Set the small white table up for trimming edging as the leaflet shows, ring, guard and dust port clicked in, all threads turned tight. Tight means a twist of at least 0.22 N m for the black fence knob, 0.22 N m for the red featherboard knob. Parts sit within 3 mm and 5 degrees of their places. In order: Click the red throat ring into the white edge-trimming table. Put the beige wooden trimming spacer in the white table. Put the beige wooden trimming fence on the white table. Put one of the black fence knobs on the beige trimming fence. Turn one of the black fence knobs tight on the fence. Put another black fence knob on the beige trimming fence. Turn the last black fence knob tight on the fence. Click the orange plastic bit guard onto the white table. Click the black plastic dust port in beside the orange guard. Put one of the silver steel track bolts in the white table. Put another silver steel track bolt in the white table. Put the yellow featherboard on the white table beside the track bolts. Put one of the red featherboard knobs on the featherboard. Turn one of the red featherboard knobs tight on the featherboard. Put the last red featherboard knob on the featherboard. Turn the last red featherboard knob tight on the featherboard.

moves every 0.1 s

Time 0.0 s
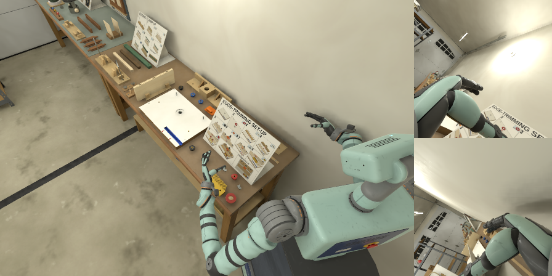C552 R627706432403483516511525596081t513490603i518589604m503590605e693756352 L519741400569483571571539441081t513510603i518411604m503411605e517743288

R501499499 L501498499
L498498500500499501500
L489499502498493503500
L474500503494485505500e501499495
R501498499 L458502502488478508500e499496492
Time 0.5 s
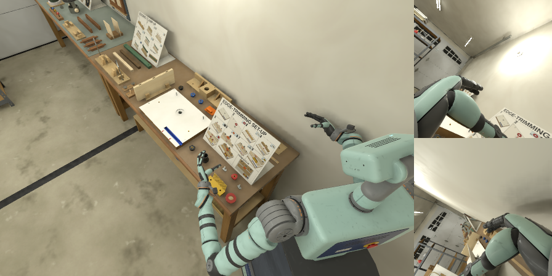C552 R627706432403483516511525596081t513490603i518589604m503590605e693756352 L513742402561489579575540447081t513510603i518411604m503411605e517743287

L448506499482474511500e502497490
L446511492476476512500e504498489
L453514485472481512500
L464515479471488511500e506499488
L477513477474496510500e505498489
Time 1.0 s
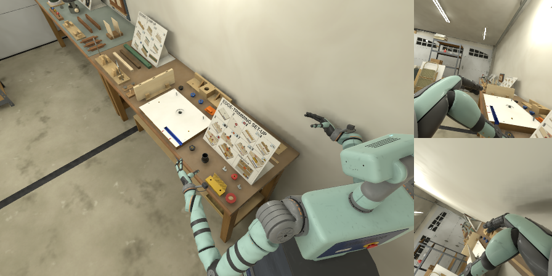C552 R627706431403483516511525596081t513490603i518589604m503590605e693756352 L484751396525542587583538458081t513510603i518411604m503410605e518741281

L490509478478503508500e505499491
L496504482484505506500e505500493
L500501489491504504500e503500496
L501499495
L501498498499500500500
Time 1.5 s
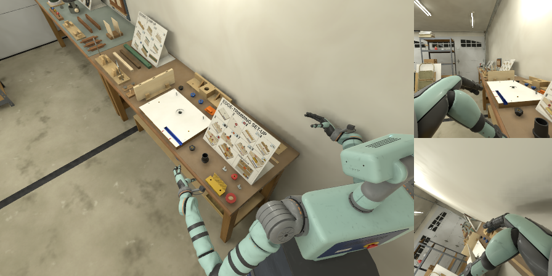C552 R627706431403483516511525596081t513490603i518589604m503590605e693756352 L482754389526560576577535446081t513510603i518411604m503410605e520740277

L500498500
hold
Lt500498501i500502501m500502500
L505500499499503502500t500495501i500505501m500505500
L509501498498506504500t500496501m500505500
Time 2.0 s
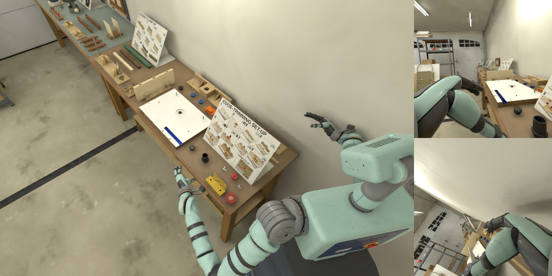C552 R627706432403483516511525596081t513490603i518589604m503590605e693756352 L483755389527562574574535443081t513507604i518415605m503414605e519739277

L512503496498509505500t500494500i500505500m500505500
L515504496497512507500t500497500i500503500m500501500
L517506495496513508500t500489501i500506501m500503500e475468492
L518507495496514508500t500499500i500501500m500502500e479472495
L519506496496515509500t500492501i500505501m500503500e489485499
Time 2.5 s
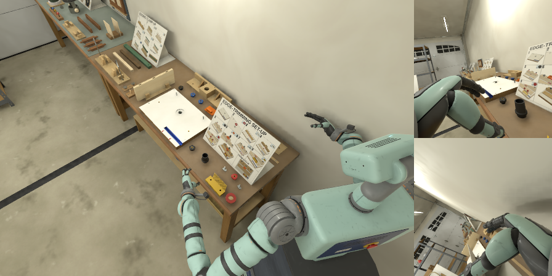C552 R627706431403483516511525596081t513490603i518589604m503590605e693756352 L492759386533570563554540426068t513499605i518421606m504418605e508725273

L519506496496515509500t500503499i500499499
L520505496496515509500
L520505496496515509500
L520506495496515509500t500502500
L519506495496515508500i500499500
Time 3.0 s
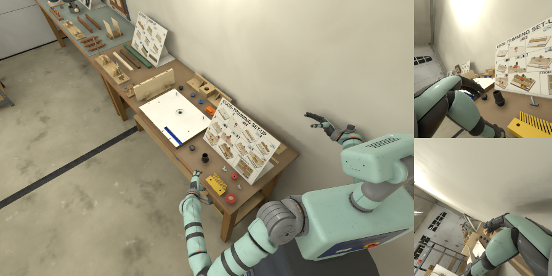C552 R627706431403483516511525596081t513490603i518589604m503590605e693756352 L502764383536580547524541412070t513502604i518420605m504419605e509726273

L519506496496515508500
L520506496496515509500
L520506496496515509500
L520506495496515509500
L520506495496515509500
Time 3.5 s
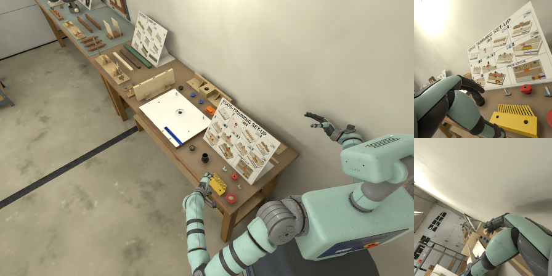C552 R627706431403483516511525596081t513490603i518589604m503590605e693756352 L513769380532589531491536407070t513502604i518419605m504419605e506725275

L520506496496514509500
L520507496495514509500
L520507495495515509500
L520506496496515508500
L520506496496515508500
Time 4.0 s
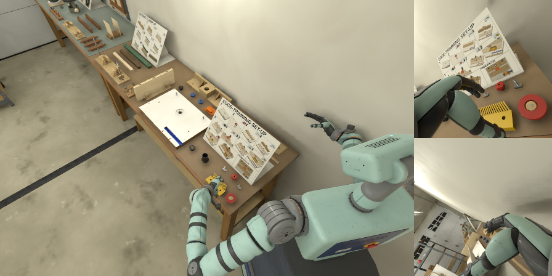C552 R627706431403483516511525596081t513490603i518589604m503590605e693756352 L523774378523596516460525412070t513502604i518419605m504419605e502722280

L520506495496515509500
L520506495496515509500
L520506495496514509500
L521506495496514509500
L520506495496514508500
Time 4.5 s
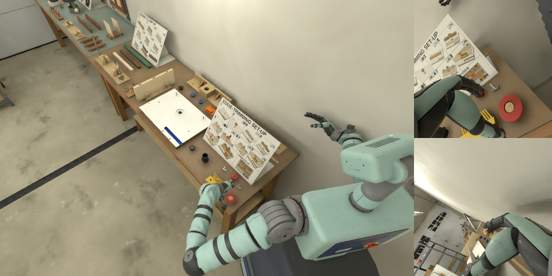C552 R627706432403483516511525596081t513490603i518589604m503590605e693756352 L533778375509600505434509425070t513502604i518419605m504419605e498721287

L518505496496513507500
L514504497497510506500
L511503497498508505500
L507501498
hold
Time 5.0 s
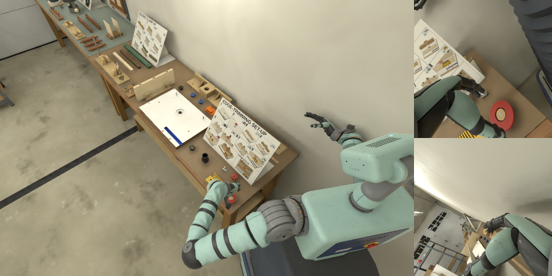C552 R627706432403483516511525596081t513490603i518589604m503590605e693756352 L539781373500600500424500435070t513502604i518419605m504419605e496722293

L501498499
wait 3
L501498499
L501497499
L501497499
hold
hold
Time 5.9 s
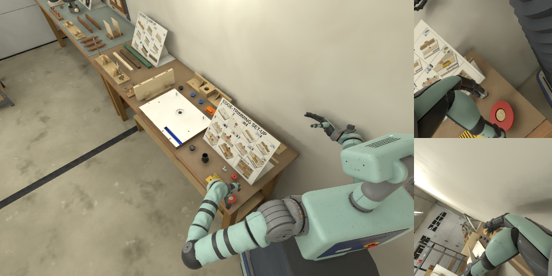C552 R627706432403483516511525596081t513490603i518589604m503590605e693756352 L539780373500600500424500435070t513502604i518419605m504419605e496721293

L500504500500501500500
L500510500
L500515500499500501500
L500517500
L500515500
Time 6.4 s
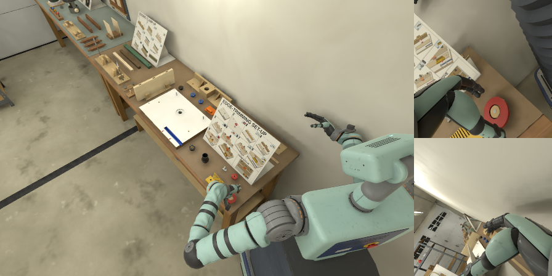C552 R627706432403483516511525596081t513490603i518589604m503590605e693756352 L538787373500600499423499436070t513502604i518419605m504419605e498725294

L500512499
L500508499
L501505500
hold
hold
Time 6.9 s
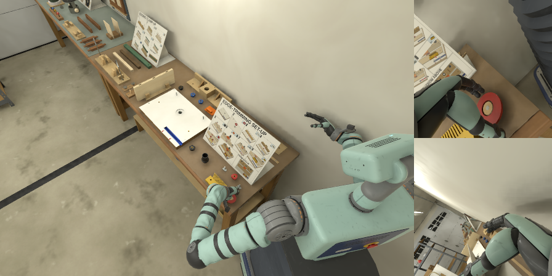C552 R627706432403483516511525596081t513490603i518589604m503590605e693756352 L538792374500600499423499436070t513502604i518419605m504419605e500728294

hold
Lt500495500i500506500m500505500
hold
Lt500495500i500506500m500505500
Lt500495500i500506500m500505500
Lt500495500i500506500m500505500
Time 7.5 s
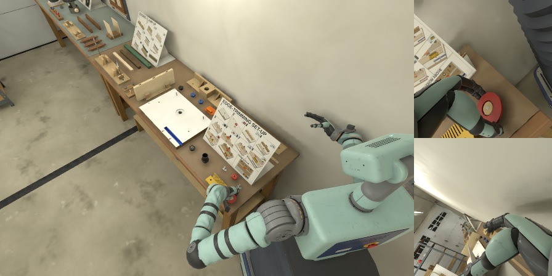C552 R627706432403483516511525596081t513490603i518589604m503590605e693756352 L538792374500600499423499436058t513496605i518427605m504425605e500728294

Lt500495500i500506500m500505500
Lt500496500i500506500m500505500
Lt500501500i500501500m500505500
Lm500505500
Lt500498500i500501500m499500500
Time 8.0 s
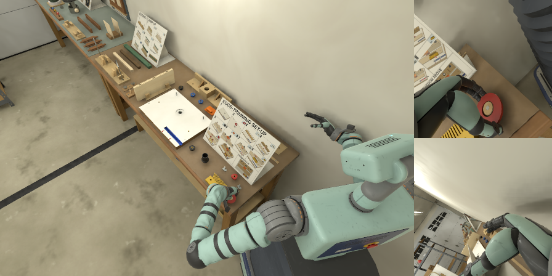C552 R627706432403483516511525596081t513490603i518589604m503590605e693756352 L538792374500600499423499436052t513495604i518430605m504432605e500728294

Lt500492500i500504500
Lt500488500i500506500m500501500
Lt500490500
Li500506500m501504500
Li499507500m501504499
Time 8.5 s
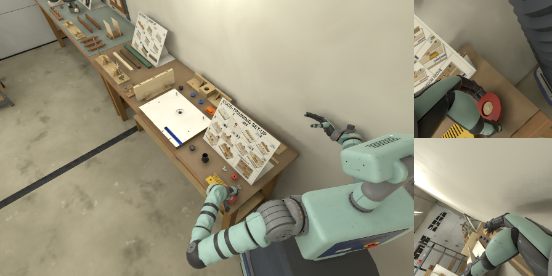C552 R627706432403483516511525596081t513490603i518589604m503590605e693756352 L538792374500600499423499436049t513493605i518431605m503431606e500728294

hold
hold
L500493499
L500486499e497496498
L499481500
L496479502
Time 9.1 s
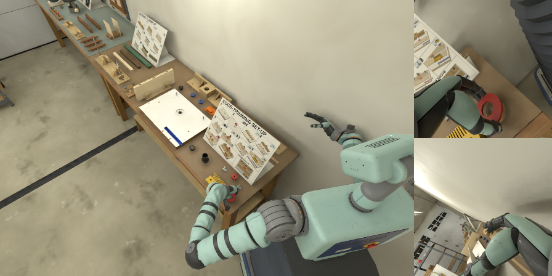C552 R627706432403483516511525596081t513490603i518589604m503590605e693757352 L538787374500600499423499436049t513493605i518432606m504432605e498725294

L490480506
L482483510
L473487514500499500500
L466491518500498500500
L462494521
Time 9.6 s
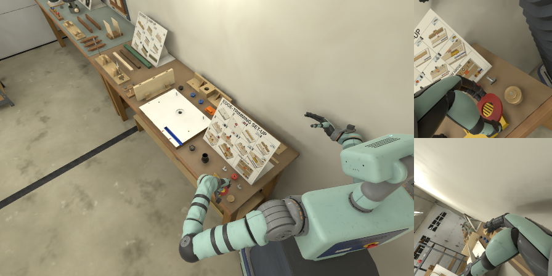C552 R627706432403483516511525596081t513490603i518589604m503590605e693757352 L528780379500600499424499435049t513493605i518432606m504432605e494719298

L460495522500498500500
L459495522
L459495522500498501500
L460495522
L461495522500498501500
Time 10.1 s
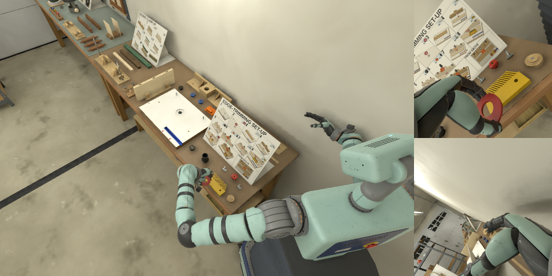C552 R627706432403483516511525596081t513490603i518589604m503590605e693757352 L505778392500600499426499433049t513493605i518432606m504432605e492718310

L463495520
L466495518500498501500
L472496515
L480497511
L490498505
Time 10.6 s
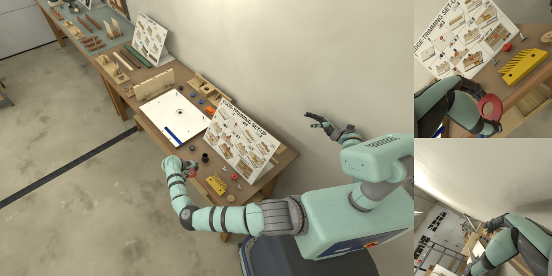C552 R627706432403483516511525596081t513490603i518589604m503590605e693757352 L487777403501600499428500431049t513493605i518432606m504432605e493718324

hold
hold
hold
hold
B498503497
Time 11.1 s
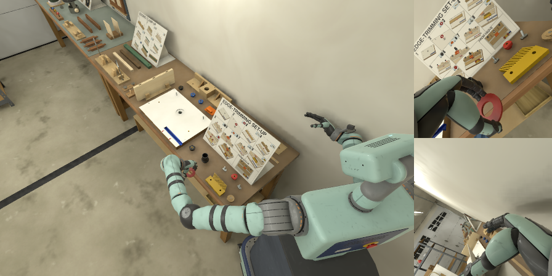C552 R627706431403483516511525596081t513490603i518589604m503590605e693757352 L485777403500600499428499431049t513493605i518432606m504432605e493718324

B495510492
B491517486
B488523481
L498499497501500500500 B485530476
B482536470
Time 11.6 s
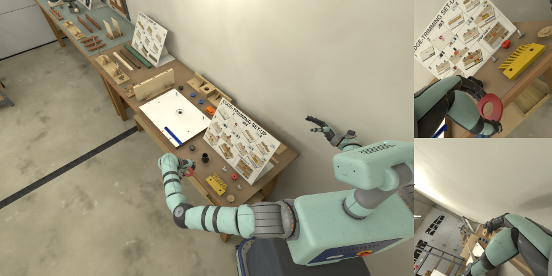C552 R626706424404483522517525595081t513490603i518589604m503590605e686757341 L482776405499600499424499435049t513493605i518432606m504432605e485718324

B479542465
L499499499 B476547462
B475551458
B473555454
B471559452
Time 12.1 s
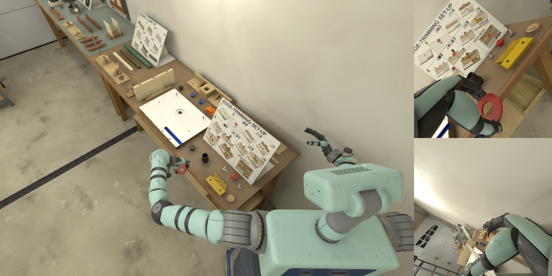C552 R618706405408483536531525592081t513490603i518589604m503590605e665757314 L473776408499600499415499448049t513493605i518432606m504432605e463718329

B471561450
B470563449
B469564448
B469564448
B470563449
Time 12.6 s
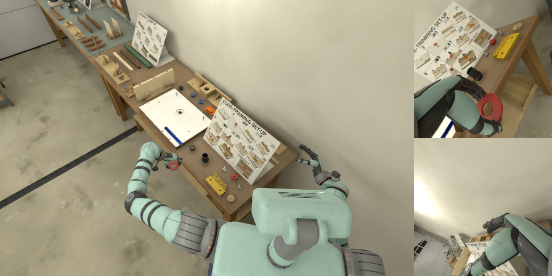C552 R603706384417483553549525584081t513490603i518589604m503590605e631757285 L461777415499600499406499465049t513493605i518432606m504432605e437719339

B471561450
B472558452
B473555455
B475551458
B477547462
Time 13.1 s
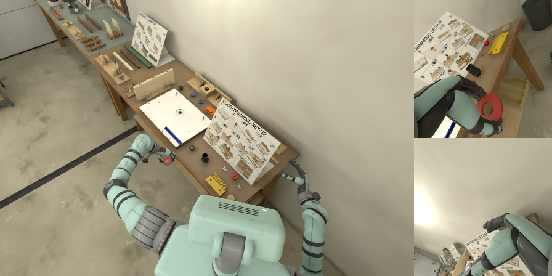C552 R586706367428483567563525574081t513490603i518589604m503590605e597757264 L452777423499600499401499483049t513493605i518432606m504432605e415718352

B479542466
B482536470
B485530475
Lt501491499i500506499m500502500 B488523481
B491516486
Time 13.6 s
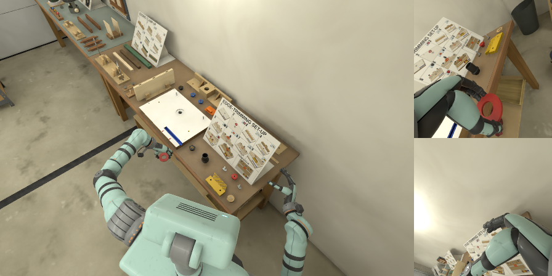C552 R574706358436483575570525566081t513490603i518589604m503590605e574756255 L447777428499600499400499493049t513493605i518432606m504432605e403718362

B495510492
B499505497
B503506497
B508513492
B513522487
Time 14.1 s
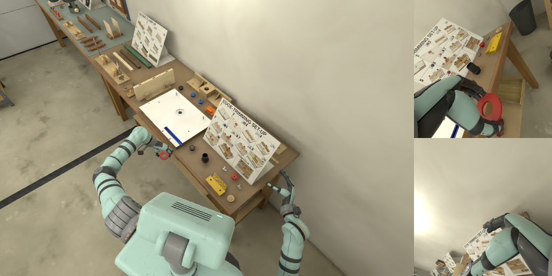C552 R574706358438483576572525565081t513490603i518589604m503590605e569757256 L448776431499600500400499496049t513493604i518432605m504431605e401719367

B517530482
B522538477
B526544474
B529549471
B531554468
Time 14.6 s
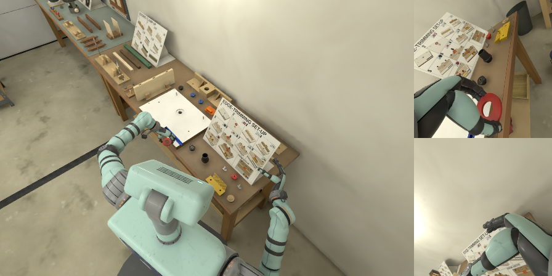C552 R568706373445483582578525558081t513490603i518589604m503590605e556757271 L450777457499600500400499505049t513493604i518432605m504431605e398719397

B533556466
B534558465
B534558465
B534557466
B532555467
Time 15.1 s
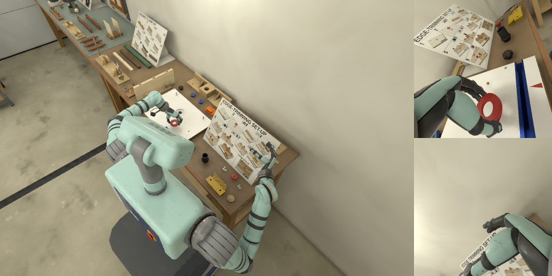C552 R564706393455483588584525548081t513490603i518589604m503590605e539757296 L457777491499600500401499517049t513493604i518432605m504431605e399719441

B529551469
B527546472
B524541476
B519534480
B514526485
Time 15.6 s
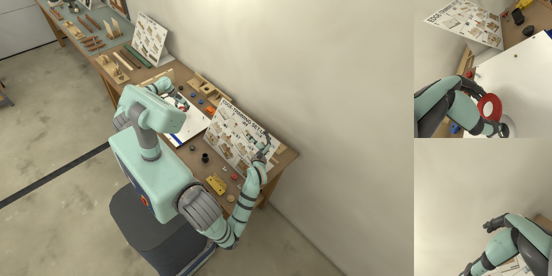C552 R563706411464483592589525539081t513490603i518589604m503590605e528757315 L467777520499600500404499527049t513493604i518432605m504431605e403718474

B510517490
B505509495
hold
hold
hold
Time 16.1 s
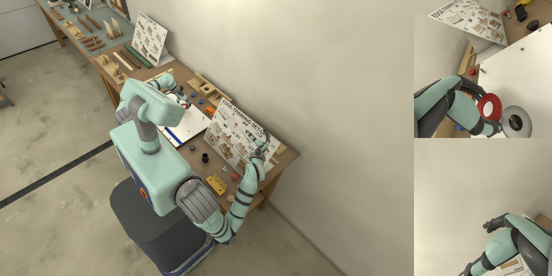C552 R563706415467483593590525537081t513490603i518589604m503590605e526757319 L470777526499600500405499530049t513493604i518432605m504431605e404718481

hold
hold
hold
hold
hold
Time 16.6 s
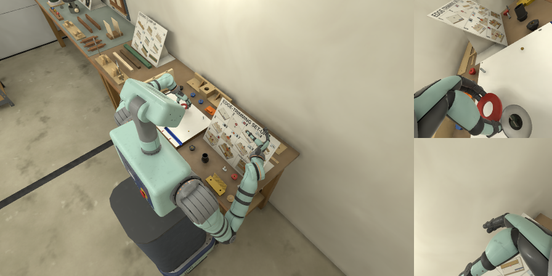C552 R563706416467483593590525537081t513490603i518589604m503590605e526757320 L470777527499600500405499530049t513493604i518432605m504431605e404718481

hold
L499498498
L493498498
L486498497500499500500
L483498496
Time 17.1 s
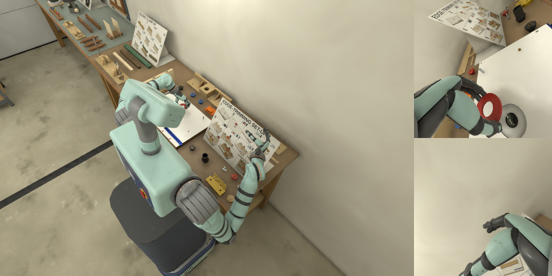C552 R563706415467483593590525537081t513490603i518589604m503590605e526757319 L468777526499600500404499530049t513493604i518432605m504431605e401718480

L484498496500499500500
L491498497
hold
L500498499
hold
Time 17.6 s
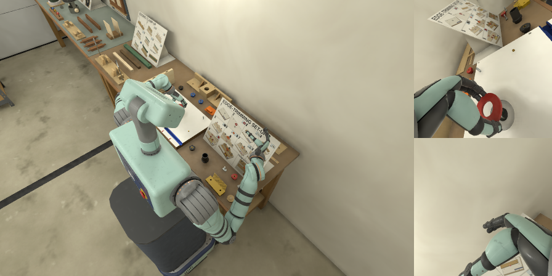C552 R563706415467483593590525537081t513490603i518589604m503590605e526757319 L462777525499600500404499528049t513493604i518432605m504431605e398717479

L500499499
L500504499
L500509498
L500513498
L500515498
